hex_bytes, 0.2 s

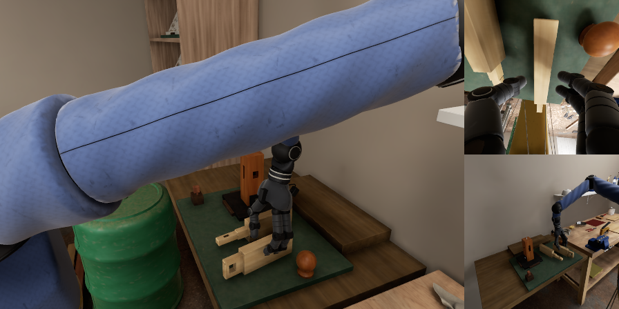R 75 529 671, -22 96 -14, 51 -1 -86, 58, tips 0 -41 176, 15 40 178, -15 40 178. Base. Camera 606, -1 38 93, 100 2 0

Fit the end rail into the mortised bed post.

8107FE8308008008009E2800800800800800800800800800800800800
